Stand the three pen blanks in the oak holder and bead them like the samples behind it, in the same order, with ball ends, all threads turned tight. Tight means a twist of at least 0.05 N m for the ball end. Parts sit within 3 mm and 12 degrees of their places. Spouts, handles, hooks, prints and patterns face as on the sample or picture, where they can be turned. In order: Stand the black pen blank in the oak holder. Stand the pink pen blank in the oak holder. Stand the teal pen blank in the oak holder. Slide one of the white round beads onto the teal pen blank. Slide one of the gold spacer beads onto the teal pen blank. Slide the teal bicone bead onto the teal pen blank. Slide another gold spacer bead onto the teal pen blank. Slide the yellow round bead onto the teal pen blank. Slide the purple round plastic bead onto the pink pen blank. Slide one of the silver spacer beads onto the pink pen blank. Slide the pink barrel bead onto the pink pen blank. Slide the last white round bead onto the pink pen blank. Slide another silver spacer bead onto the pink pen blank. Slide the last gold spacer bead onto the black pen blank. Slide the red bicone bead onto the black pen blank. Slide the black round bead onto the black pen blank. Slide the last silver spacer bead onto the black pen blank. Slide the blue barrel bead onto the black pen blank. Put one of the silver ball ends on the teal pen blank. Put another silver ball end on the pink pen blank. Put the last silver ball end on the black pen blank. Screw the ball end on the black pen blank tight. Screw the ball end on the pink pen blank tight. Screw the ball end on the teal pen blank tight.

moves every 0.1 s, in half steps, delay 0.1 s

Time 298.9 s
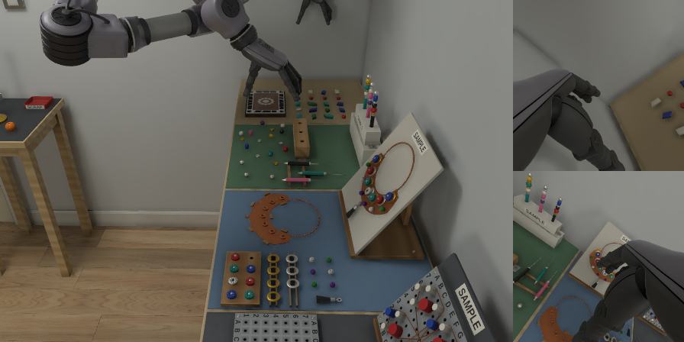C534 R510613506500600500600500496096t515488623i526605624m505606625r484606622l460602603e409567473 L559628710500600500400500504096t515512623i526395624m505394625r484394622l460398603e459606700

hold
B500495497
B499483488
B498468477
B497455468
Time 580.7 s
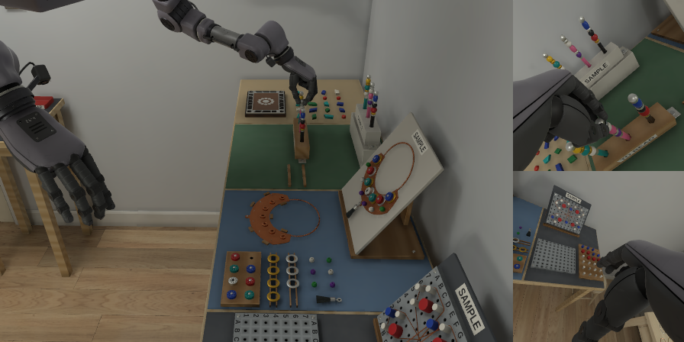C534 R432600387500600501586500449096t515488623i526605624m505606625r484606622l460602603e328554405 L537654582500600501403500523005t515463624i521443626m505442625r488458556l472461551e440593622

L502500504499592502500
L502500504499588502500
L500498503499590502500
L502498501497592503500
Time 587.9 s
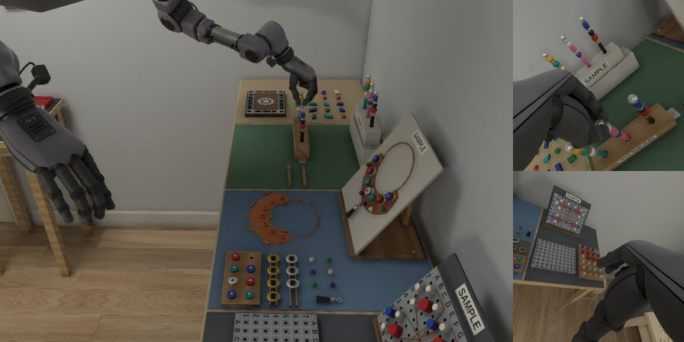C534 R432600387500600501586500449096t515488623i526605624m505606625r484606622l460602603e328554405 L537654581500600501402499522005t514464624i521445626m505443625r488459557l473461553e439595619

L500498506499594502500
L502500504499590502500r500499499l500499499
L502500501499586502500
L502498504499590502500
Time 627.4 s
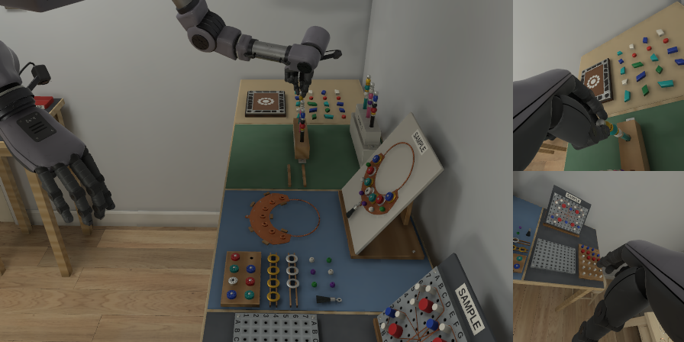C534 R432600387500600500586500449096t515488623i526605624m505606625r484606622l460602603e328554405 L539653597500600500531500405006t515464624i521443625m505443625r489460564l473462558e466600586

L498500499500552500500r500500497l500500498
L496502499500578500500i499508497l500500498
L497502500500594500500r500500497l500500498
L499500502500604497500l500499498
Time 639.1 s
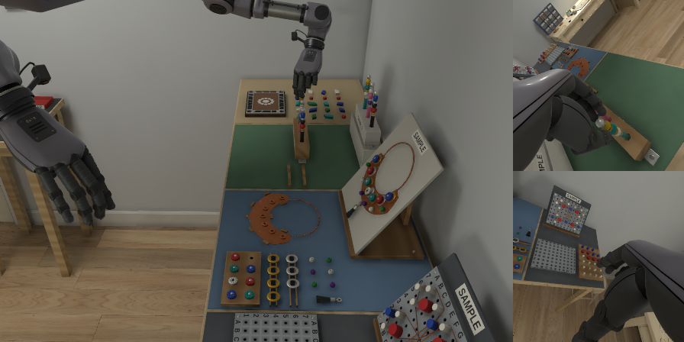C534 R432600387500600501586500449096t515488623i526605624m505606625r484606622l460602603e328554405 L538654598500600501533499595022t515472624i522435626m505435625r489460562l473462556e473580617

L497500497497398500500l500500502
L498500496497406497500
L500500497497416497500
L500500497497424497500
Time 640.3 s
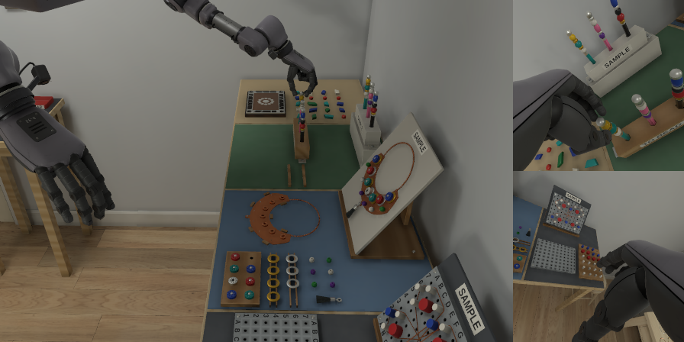C534 R432600387500600500586500449096t515488623i526605624m505606625r484606622l460602603e328554405 L538654597499600500400499495021t515471624i522435626m505435625r489460566l473462559e441586630

L501500498503392500500
L503500500502390501500
L503500500502392501500
L501500498502390501500
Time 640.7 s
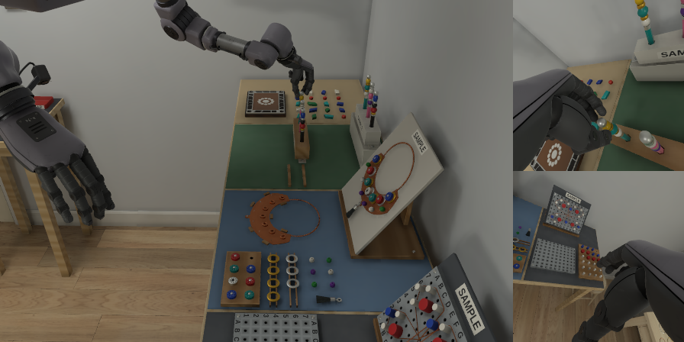C534 R432600387500600500586500449096t515488623i526605624m505606625r484606622l460602603e328554405 L538654597500600499434499425021t515471624i522435626m505435625r489460566l473462559e444601608

L503500497502392501500
L501500498503402503500
L501498498503416503500
L500498500502444501500
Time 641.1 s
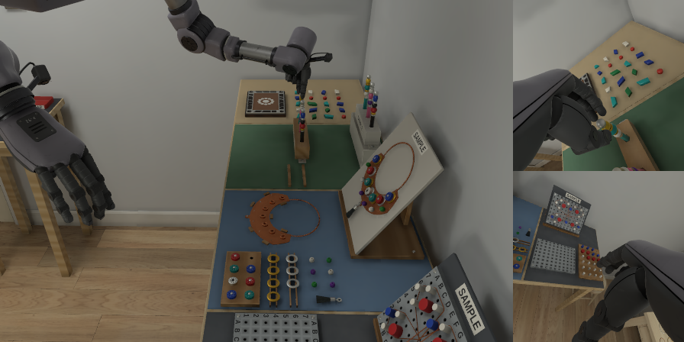C534 R432600387500600500586500449096t515488623i526605624m505606625r484606622l460602603e328554405 L539654597501600499506499400021t515471624i522435626m505435625r489460566l473462559e459602590

L500498500
L497500500500496503500
L498502499
hold
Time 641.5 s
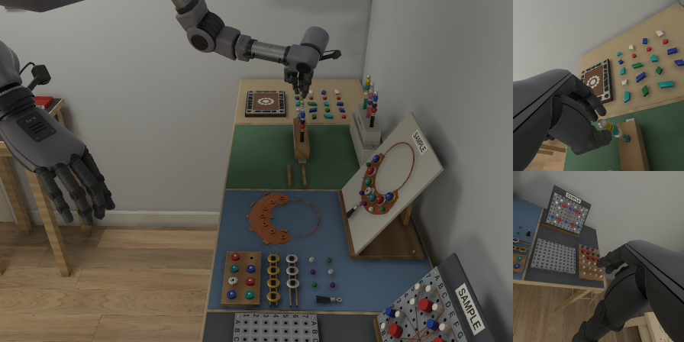C534 R432600387500600500586500449096t515488623i526605624m505606625r484606622l460602603e328554405 L538653597500600500531500405021t515471624i522435626m505435625r489460566l473462559e465600586

Li500501500
Lt500496500i500505500m500504500
Lt500495500i499506500
Li499506500m500505500
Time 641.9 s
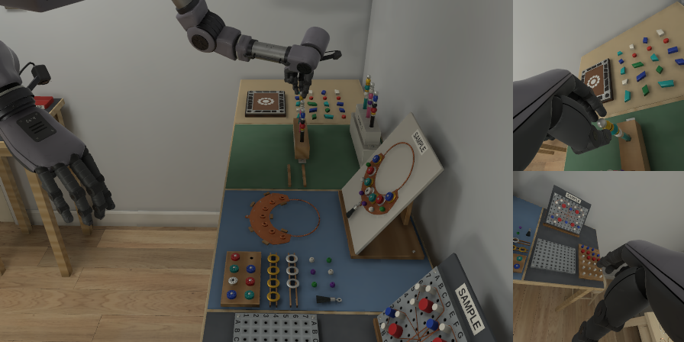C534 R432600387500600500586500449096t515488623i526605624m505606625r484606622l460602603e328554405 L538654597500600500531500405017t515470624i522438626m505437625r489460566l473462559e466600586

Lt500496500i499506500m500505500
Lt500496500i499506500m500505500
Lt500501500i500502499m500505500
Lm500505500
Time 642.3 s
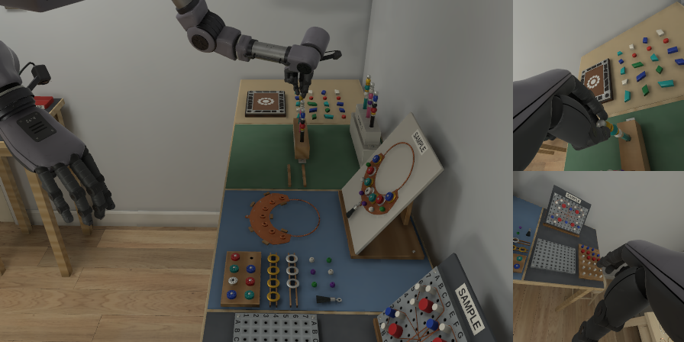C534 R432600387500600500586500449096t515488623i526605624m505606625r484606622l460602603e328554405 L538654597500600500531500405008t515466625i521443626m505443625r489460566l473462559e466600586

Lt500496499i500504499m500500499
Lt501489497i499506499m500501499r500500499l500500499
L500500500500502500500t501486496i499507498m500502498r500500497l500500497
L500500500500522500500i499507498m500504498
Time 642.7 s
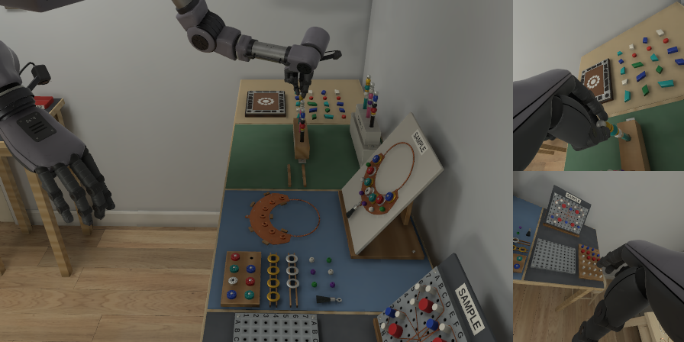C534 R432600387500600500586500449096t515488623i526605624m505606625r484606622l460602603e328554405 L538654597500600500531500405007t515466624i521444626m505444625r489460565l473462559e466600586

L500500500498554499500r500500497
L497500500498580499500i499508497r500500497l500500498
L497500500500598500500t502488497m500505498l500500498
L498500499500606500500t502487496i499509497r500500497l500500498
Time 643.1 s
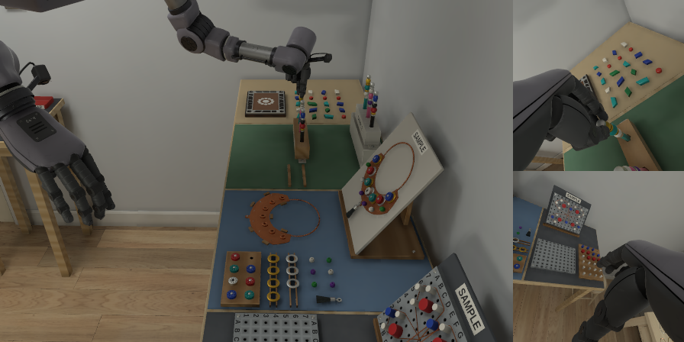C534 R432600387500600500586500449096t515488623i526605624m505606625r484606622l460602603e328554405 L538654597500600499486499401006t515465624i521444626m505444625r489460561l473462556e457603592

L498500499498608499500t502485495m500506497r500499497l500499498
L499500502498606499500l500499498
L499500502498606499500i499510496r500499498l500499498
L497500500498610499500r500499498l500499498
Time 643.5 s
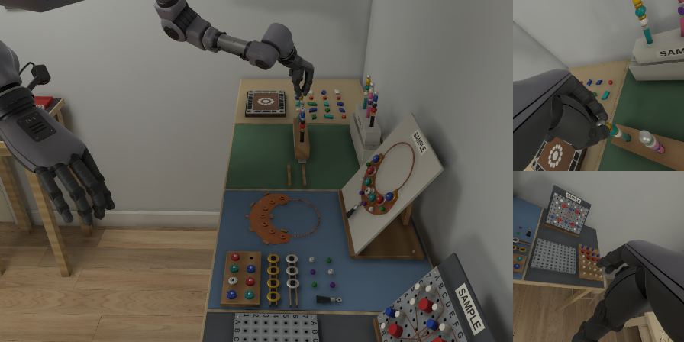C534 R432600387500600500586500449096t515488623i526605624m505606625r484606622l460602603e328554405 L538654597499600500419500442005t515465624i521444626m505444625r488459558l473461553e443600610

L497500500498606499500
L499500502497604500500
L499500502497598500500r500499499l500499499
L500500503497590500500
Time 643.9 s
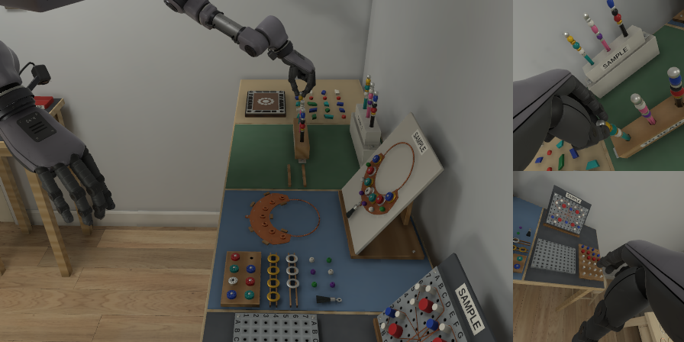C534 R432600387500600501586500449096t515488623i526605624m505606625r484606622l460602603e328554405 L538654597499600501401499517005t515465624i521444626m505444625r488458556l472461552e441584632

L500500503497578500500
L502500504499570502500
L500500506499568502500
L502500504499572502500
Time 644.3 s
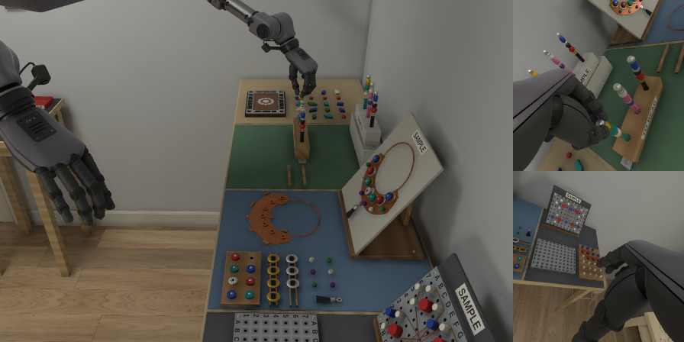C534 R432600387500600500586500449096t515488623i526605624m505606625r484606622l460602603e328554405 L538654598500600501427499569005t515465624i521445626m505444624r488457556l472460551e451571639

L500500503499578502500
L500498500499584502500
L500500500499592502500
L503500500499604502500
